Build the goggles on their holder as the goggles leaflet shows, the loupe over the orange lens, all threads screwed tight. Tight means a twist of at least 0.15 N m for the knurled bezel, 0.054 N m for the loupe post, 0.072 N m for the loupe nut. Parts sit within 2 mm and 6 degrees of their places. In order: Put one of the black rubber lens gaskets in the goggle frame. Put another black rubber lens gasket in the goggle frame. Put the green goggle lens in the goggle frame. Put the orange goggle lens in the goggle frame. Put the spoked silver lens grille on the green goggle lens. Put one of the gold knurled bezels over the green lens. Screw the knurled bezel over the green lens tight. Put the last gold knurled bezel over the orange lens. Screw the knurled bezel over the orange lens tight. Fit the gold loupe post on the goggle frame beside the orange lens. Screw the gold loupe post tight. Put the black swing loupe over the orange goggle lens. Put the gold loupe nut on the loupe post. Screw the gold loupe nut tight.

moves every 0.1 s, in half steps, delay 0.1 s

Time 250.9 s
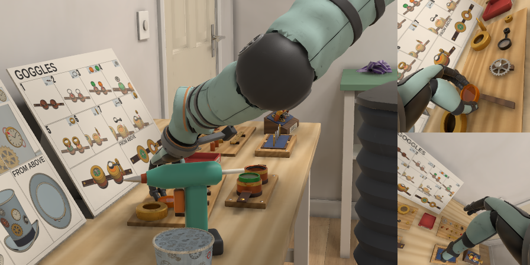C513 R532491559500600500419500558081t513490603i518589604m503590605e599427599 L483587505501600500568500427034t513484605i520438605m506437605e522520421

L503484501
L502480499
L502478499
L503480501
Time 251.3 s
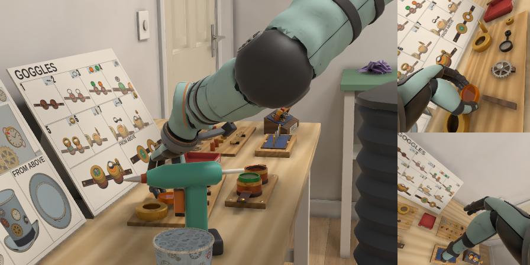C513 R531491559500600500419500558081t513490603i518589604m503590605e599427599 L483584505501600500568500427034t513484605i520438605m506437606e521519421

L505482503
L521472512
L539462523
L559466536
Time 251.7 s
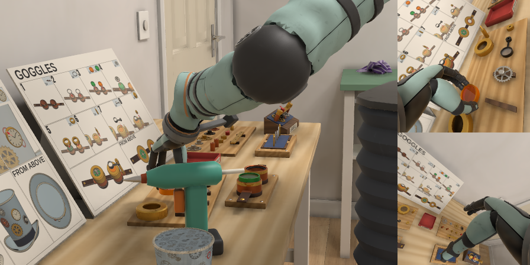C513 R531491559500600500419500558081t513490603i518589604m503590605e600427599 L486580507501600500568500427034t513484605i520438605m506437606e521518420

L575472546
L581470550
L581468550
L580472548
